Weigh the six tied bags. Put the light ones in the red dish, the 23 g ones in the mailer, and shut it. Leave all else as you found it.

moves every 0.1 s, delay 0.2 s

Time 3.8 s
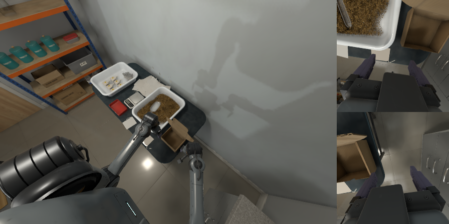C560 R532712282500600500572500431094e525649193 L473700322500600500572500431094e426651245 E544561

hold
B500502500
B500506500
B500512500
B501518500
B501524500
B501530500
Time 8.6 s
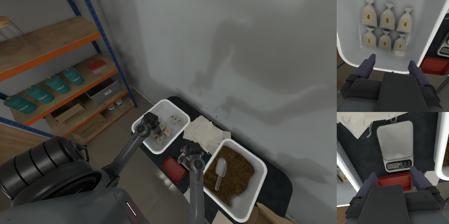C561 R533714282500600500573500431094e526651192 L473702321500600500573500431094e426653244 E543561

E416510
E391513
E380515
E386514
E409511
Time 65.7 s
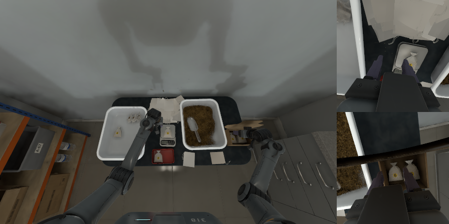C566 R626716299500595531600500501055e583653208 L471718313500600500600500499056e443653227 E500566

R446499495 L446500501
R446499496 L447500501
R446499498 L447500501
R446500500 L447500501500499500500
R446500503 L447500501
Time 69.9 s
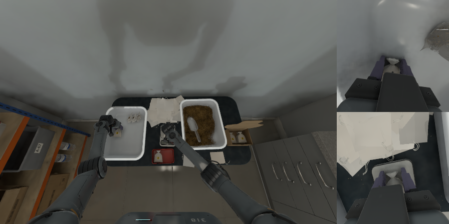C566 R498737314501595531600500496045e550651232 L391744314500600501600500498041e415645239 E500566

hold
hold
hold
R500499500 L500499500
R500495500 L500495500
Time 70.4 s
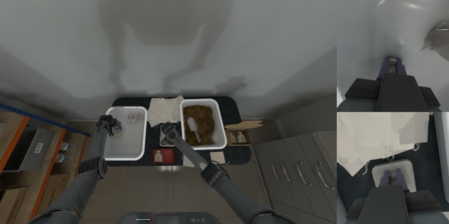C566 R498737314501595531600500496019e550651232 L391744314500600501600500498018e415645239 E500566

R500489500 L500489500
R500482500 L500482500
R500478500 L500478500
R500480500 L500480500
R500486500 L501486499
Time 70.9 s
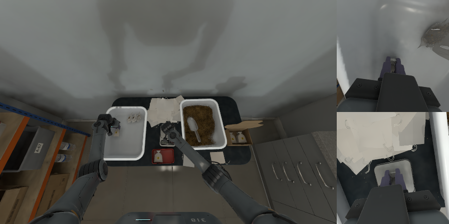C566 R498730314501595531600500496016e552651231 L391737314500600501600500498015e416646236 E500566

R500493500 L500493500
hold
hold
L500500500
R500498500
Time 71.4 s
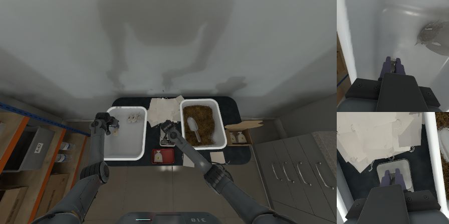C566 R498725314501595531600500496016e554652230 L391732314500600501600500498015e417648233 E500566

R501492500
R504484499 L500499500
R515478497 L500492500
R527477494 L502482500
R540485491 L509472499
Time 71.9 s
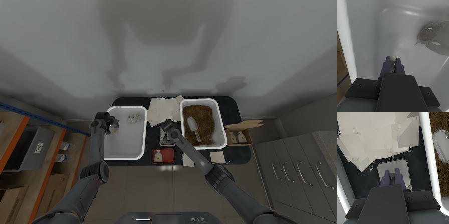C566 R499720314501595531600500496016e556652229 L391732314500600500600500498015e417648233 E500566

R547495489500499500500e529505474 L518466499
R551500488e527504471 L532472499
R552501489500499500500e521503469 L544482499
R551501489e515502468 L551492499
R550500489500499500500e510501469 L552499499
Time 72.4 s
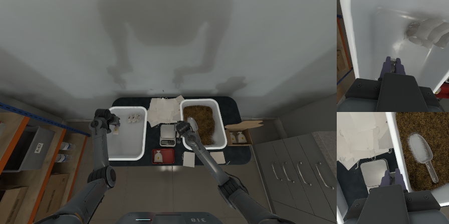C566 R526715308501595531600500497016e572655213 L404716314500600501600500498015e427652228 E500566

R549500489e506500470 L553501499
R550500489500499500500e501500473 L552501499
R550500488 L552501499
R550500489500499500500 L552501499
R550501489 L552501499
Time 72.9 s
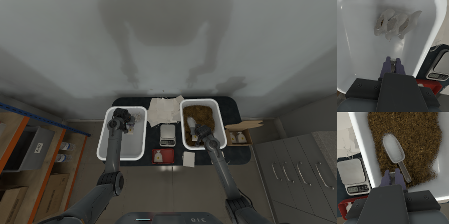C566 R554715302500595531600501499016e574655197 L433716313500600501600500498015e435654224 E500566

R550501490499499500500 L552500500
R550501492 L553500500
R551501494500499499500 L552501499
R552502496 L552501499
R552503498 L553501499
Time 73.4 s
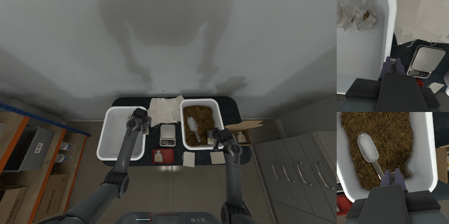C566 R579715297499595531600501501016e568656193 L459716313500600500600500498015e440653224 E500566

R551504502 L552501500
R551505504 L551504500
R551505506 L547515499
R551505506 L540527499
R549505506 L526535499
